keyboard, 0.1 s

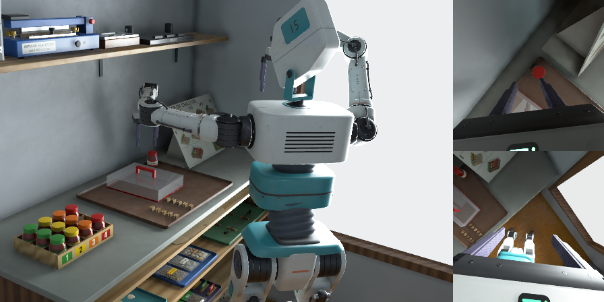R 244 401 1963, 0 100 0, 97 0 24, 128. L -303 698 2021, -8 97 22, 94 0 34, 62. Base. Camera 1679, 3 33 94, 100 -8 0

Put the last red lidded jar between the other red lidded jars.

B 0 0 -0.1
